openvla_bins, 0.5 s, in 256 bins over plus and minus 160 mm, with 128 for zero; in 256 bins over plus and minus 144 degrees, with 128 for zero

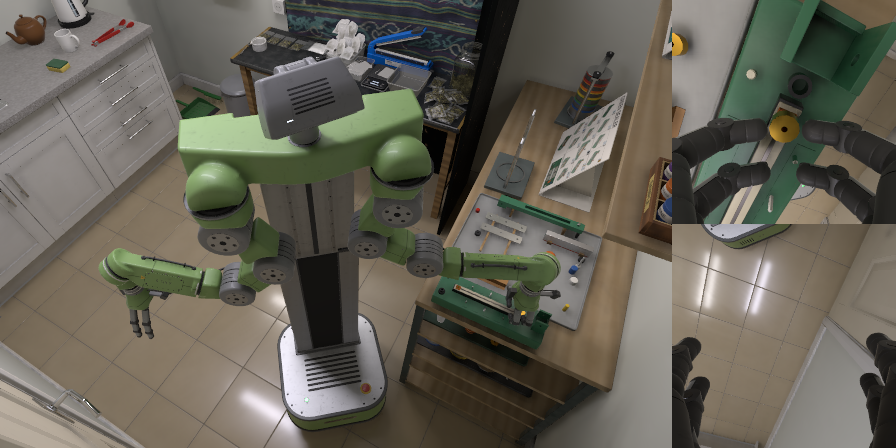R -550 266 1339, 4 62 79, -14 78 -61, 126, tips 18 -74 147, 18 74 147, -18 74 147, -18 -74 147. L 553 274 1364, 4 62 79, -11 78 -61, 23, tips 18 20 131, 18 -20 130, -18 -18 130, -18 18 130. Base. Camera 1341, -4 -62 -79

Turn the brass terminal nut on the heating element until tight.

128 128 128 128 128 128 255 128 128 128 128 128 128 128 128 128 128 128 128 128 129 127 128 125 124 45 128 128 128 128 128 128 128 127 128 128 128 129 128 128 128
